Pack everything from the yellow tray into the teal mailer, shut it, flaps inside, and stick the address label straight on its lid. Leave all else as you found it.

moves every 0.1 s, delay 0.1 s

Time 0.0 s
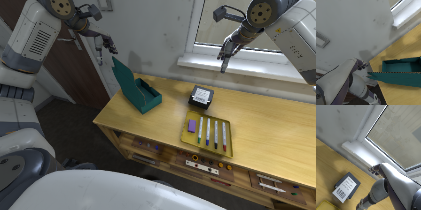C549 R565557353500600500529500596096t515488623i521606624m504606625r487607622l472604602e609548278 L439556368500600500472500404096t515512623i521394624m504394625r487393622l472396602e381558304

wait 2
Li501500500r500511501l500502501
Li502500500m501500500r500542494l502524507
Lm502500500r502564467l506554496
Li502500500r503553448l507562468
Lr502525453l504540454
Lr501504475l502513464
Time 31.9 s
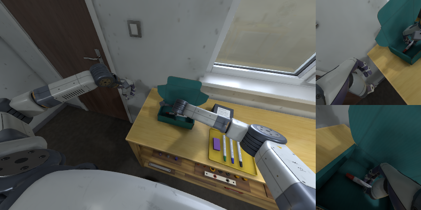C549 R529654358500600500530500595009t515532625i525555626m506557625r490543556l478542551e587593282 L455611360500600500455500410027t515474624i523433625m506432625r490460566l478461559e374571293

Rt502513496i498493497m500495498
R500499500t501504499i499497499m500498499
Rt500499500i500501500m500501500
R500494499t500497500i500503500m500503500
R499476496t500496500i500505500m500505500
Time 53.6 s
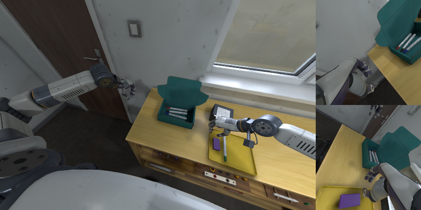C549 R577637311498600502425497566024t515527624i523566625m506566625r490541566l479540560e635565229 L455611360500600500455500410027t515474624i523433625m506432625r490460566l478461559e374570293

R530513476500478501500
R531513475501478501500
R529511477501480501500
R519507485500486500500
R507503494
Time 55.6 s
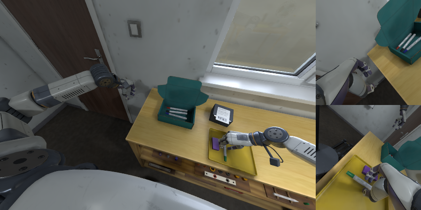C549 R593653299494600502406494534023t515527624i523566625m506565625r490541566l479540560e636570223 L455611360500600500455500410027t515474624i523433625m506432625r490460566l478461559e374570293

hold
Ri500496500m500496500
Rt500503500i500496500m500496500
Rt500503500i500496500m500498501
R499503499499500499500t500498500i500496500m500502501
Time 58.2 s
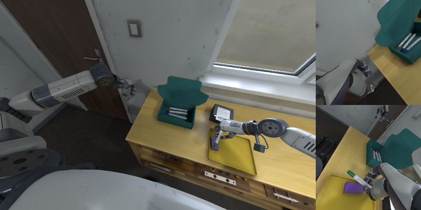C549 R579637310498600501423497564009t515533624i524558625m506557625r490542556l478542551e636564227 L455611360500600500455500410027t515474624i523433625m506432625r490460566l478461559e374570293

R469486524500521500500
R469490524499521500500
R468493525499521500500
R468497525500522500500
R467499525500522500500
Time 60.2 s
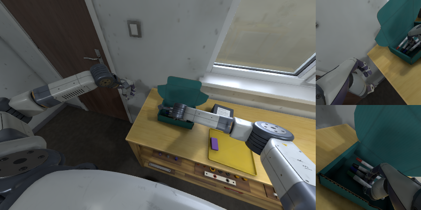C549 R527654351500600500530500595009t515533624i524557625m506556624r490543556l478542551e589589283 L455611360500600500455500410027t515474624i523433625m506432625r490460566l478461559e374570293

R502501505
hold
hold
hold
Rt501513496m500496499
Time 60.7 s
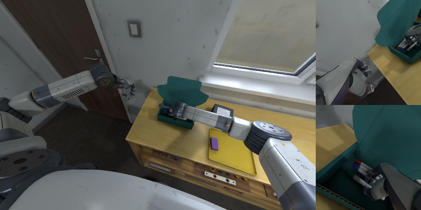C549 R528654354500600500530500595009t515532624i524557625m506556623r490543556l478542551e588589284 L455611360500600500455500410027t515474624i523433625m506432625r490460566l478461559e374570293

Rt501510497i499496499m500497499
Rt500503499i500499499m500499499
R500501499t500499500i500501500m500501500
R500500499t500497500i500503500m500503500
R500496500t500495500i500505500m500505500
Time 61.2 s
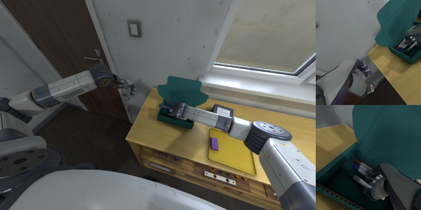C549 R528654354500600500530500595011t515531624i524558625m506557624r490543556l478542551e589589284 L455611360500600500455500410027t515474624i523433625m506432625r490460566l478461559e374570293

R500477500t500496500
R501456500t500498500i500505500m500504500r500499502l500499501e509478505
R505443496m500504501r500498504l500499503e515471504
R510448490l500499504e519473500
R523466478m500503501r500499506l501498506
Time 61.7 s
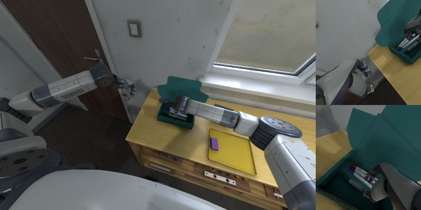C549 R529640353499600500530500595021t515527624i524564625m506563624r490542557l478542552e592582285 L455611360500600500455500410027t515474624i523433625m506432625r490460566l478461559e374570293

R535484467r500499505
R542496460i500501500r500500504l500500503
R543500458r500500502l500500502e543496462
R542502458r500500502e541494459
R542502459e538493456
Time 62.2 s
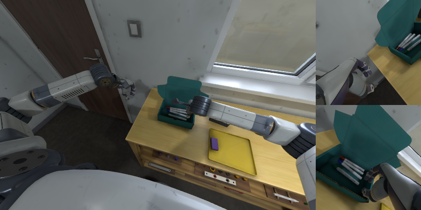C549 R545630338499600501530500595023t515527624i524566625m506565625r490541564l478540558e610577272 L455611360500600500455500410027t515474624i523433625m506432625r490460566l478461559e374570293

R542501460499501500500e536493452
R543500460r500500501l501499501e533490449
R543501460e530489445
R544501460e527486441
R544501461e522485438
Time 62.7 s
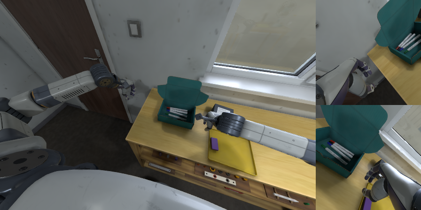C549 R566631318499600500531500595023t515527624i524566625m506565625r490540566l479539560e628573248 L455611360500600500455500410027t515474624i523433625m506432625r490460566l478461559e374570293

R542500464500501499500e518484439
R527500476e510488460
R510500491500500500500
R501500500
hold
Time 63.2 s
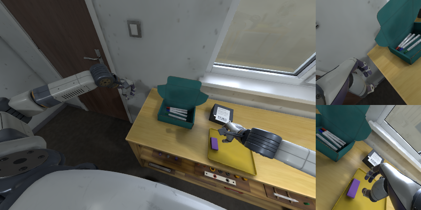C549 R582630304500600501532500595023t515527624i524566625m506565625r490540566l479539560e635567225 L455611360500600500455500410027t515474624i523433625m506432625r490460566l478461559e374570293

hold
R499507500500499500500t500488500i500513500m500513500
R498514501t500476500i500525500m500525500
R497518502500498500500t500470500i500530500m500530500
R497518502500498500500i500521500m500522500
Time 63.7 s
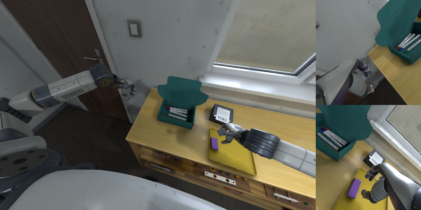C549 R581633304500600500531500595044t515518625i524577625m506577625r490540566l479539560e635568226 L455611360500600500455500410027t515474624i523433625m506432625r490460566l478461559e374570293

R497518502500498500500
R497517501500498500500
R497517501500498500500
R498518501500498500500
R498520501500498500500
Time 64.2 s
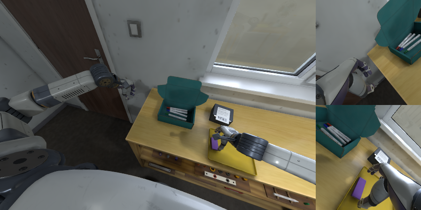C549 R580642305500600500527500596088t515496624i524598625m506598625r490540566l479539560e634572228 L455611360500600500455500410027t515474624i523433625m506432625r490460566l478461559e374570293

R498521501
R499523501
R499523501
R500516500
R500507500
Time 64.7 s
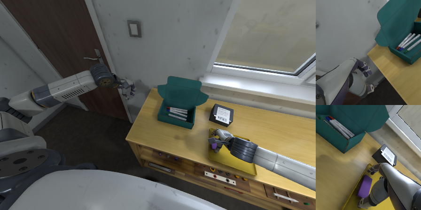C549 R579653305500600500525500597088t515496624i524598625m506598625r490540566l479539560e633577229 L455611360500600500455500410027t515474624i523433625m506432625r490460566l478461559e374570293

hold
hold
Rt500506500i500495500m500494500
hold
Ri500495500
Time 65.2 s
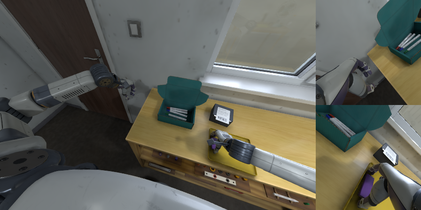C549 R579654305500600500525500597086t515497624i524597625m506598625r490540566l479539560e633578229 L455611360500600500455500410027t515474624i523433625m506432625r490460566l478461559e374570293

Rt500505500i500495500m500494501
Rt500505500i500495500m500494501
Rt500505500i500495500
Rt500505500i500495500m500495500
Rt500499500i500499500m500495500
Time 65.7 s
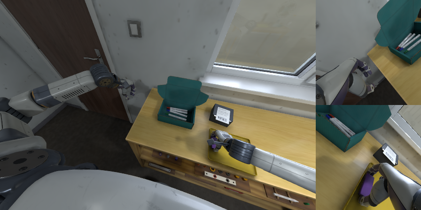C549 R579654305500600500525500597071t515505624i524589625m506591625r490540566l479539560e633578229 L455611360500600500455500410027t515474624i523433625m506432625r490460566l478461559e374570293

Rt500499500i500501500
Rt500504500i500498500m500499500
Rt501511500i500495500m500498500r500500498l500500498
Rt501517500i499492501m500495500r500500497l500500497
Rt501517499i499492500m500493499l501500497
Ri499491500m500492499r500500497l501501497
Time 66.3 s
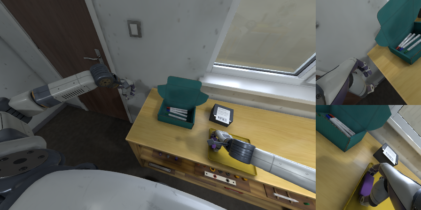C549 R579654305500600500525500597068t515506624i524589625m506589625r490540565l479539558e633578229 L455611360500600500455500410027t515474624i523433625m506432625r490460566l478461559e374570293

Rr500500497
Rl500500498
Rr500500497l500500498
R500498500500499500500e501495502
R498483501500498500500r500501497l500501498
R496468504500496500500
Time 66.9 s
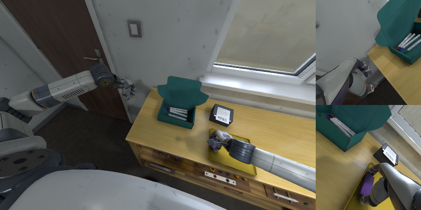C549 R579654305500600500525500597067t515506624i524588625m506589625r490540559l479540554e633577229 L455611360500600500455500410027t515474624i523433625m506432625r490460566l478461559e374570293

R489464511500490500500
R483469517500484500500t500515500m500493500r500501498l500501498
R479476521500480500500
R479479521500479500500
R478481521500479501500r499501499l500501499
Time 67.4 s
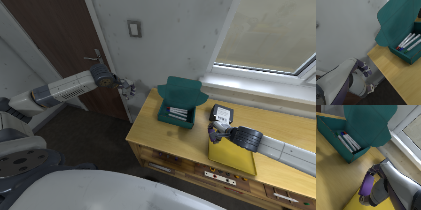C549 R572639312500600500502500600067t515506624i524588625m506589625r490542557l478541551e633571233 L455611360500600500455500410027t515474624i523433625m506432625r490460566l478461559e374570293

R477483521500480501500e496488523
R476486521500480500500
R475488522500480500500
R474493521500480500500
R474495522500480500500
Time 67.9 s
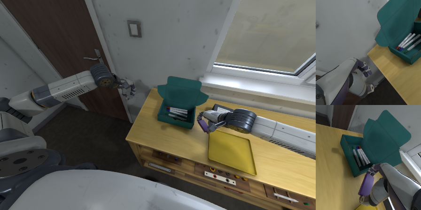C549 R560632322500600500467500594067t515506624i524588625m506589625r490542556l478542551e631567245 L455611360500600500455500410027t515474624i523433625m506432625r490460566l478461559e374570293

R473497522500479500500
R473499522501479501500
R472500522501480501500
R472500522500480500500
R472499522500480500500
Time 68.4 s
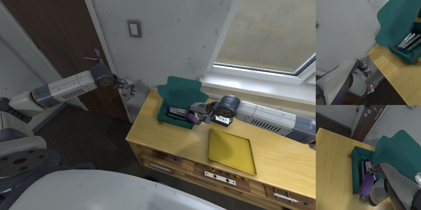C549 R546631333500600500436500577067t515506625i524588625m506589625r490542556l478542551e623565260 L455611360500600500455500410027t515474624i523433625m506432625r490460566l478461559e374570293

R472500522500479500500
R472500522501479500500e474502530
R472503522501479500500
R473511522500481500500
R475523519500482500500
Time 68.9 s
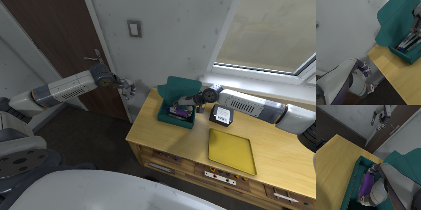C549 R532631344500600500413500550067t515506625i524588625m506589625r490542556l478542551e611566275 L455611360500600500455500410027t515474624i523433625m506432625r490460566l478461559e374570293

R484539513501488500500
R493550506
R499548501500499500500e488526499
R501536500e491518499
R500520500e495508500
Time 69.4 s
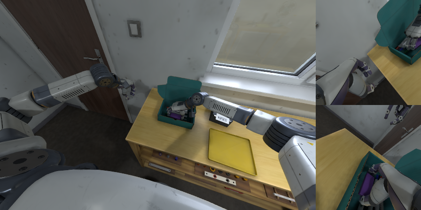C549 R526651349500600499407500537067t515506625i524588625m506589625r490542556l478542551e599579281 L455611360500600500455500410027t515474624i523433625m506432625r490460566l478461559e374570293

R500509500501500500500e499504499
hold
R500501499
hold
Rt502516499r500501500
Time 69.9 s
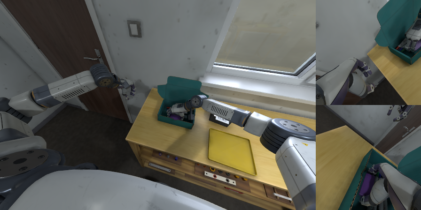C549 R527654349500600500407500537067t514506624i524588625m506588626r490542556l478542551e598582281 L455611360500600500455500410027t515474624i523433625m506432625r490460566l478461559e374570293

Rt501508500i500496500m500497500
Rt501500500i500500501m500499500r500499500
Rt500498500i500502500m500502500r500499500
Rt500496500i500504500m500504500
Rt500495500i500506499m500506499r500499502l500499501
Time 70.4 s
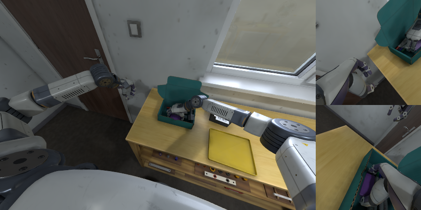C549 R527654349500600500407500537071t514504624i524589626m506590626r490542556l478542550e598582281 L455611360500600500455500410027t515474624i523433625m506432625r490460566l478461559e374570293

Rt501495500i500505500m500505500r500499506l501498505
Rt501497500l500498504
Rl501498506
R500487500i500499500m500499500r500500502
R500465500r500500502l501499504
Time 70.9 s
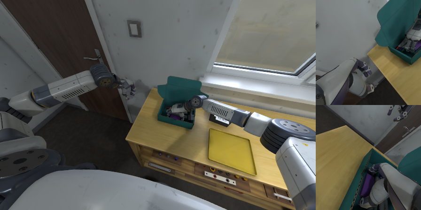C549 R527654349500600500407500537081t514499624i524595625m506595626r490541562l478539556e598582281 L455611360500600500455500410027t515474624i523433625m506432625r490460566l478461559e374570293

R502447500499502500500r500500502
R506442499497505501500r500500502e515468499
R511450497495509503500r500500502e517471495
R517462496493513505500e519479490
R521475495491516506500e519487487
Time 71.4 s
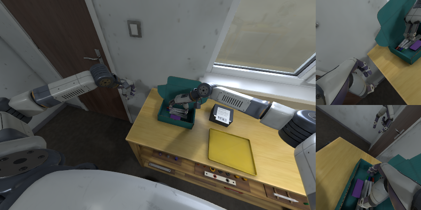C549 R530631348497600496411499545080t515499624i524594625m506594625r490541565l479539559e604570280 L455611360500600500455500410027t515474624i523433625m506432625r490460566l478461559e374570293

R522482495491517506500r500500501
R522485494491517506500
R522486494491517506500
R517489495493514505500
R509494498
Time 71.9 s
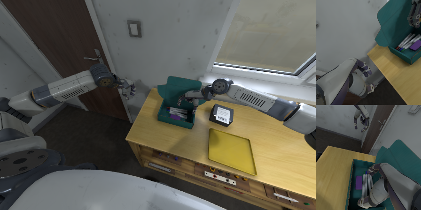C549 R540621345484597484427499569080t515499624i524594625m506594625r490541566l479539559e614565273 L455611360500600500455500410027t515474624i523433625m506432625r490460566l478461559e374570293

R502499499
hold
hold
R512497499498507504500t500506500i500494500m500494500 L506498505498498495500
R523494498497514508500t500512500i500488500m500488500 L512497511496497489500
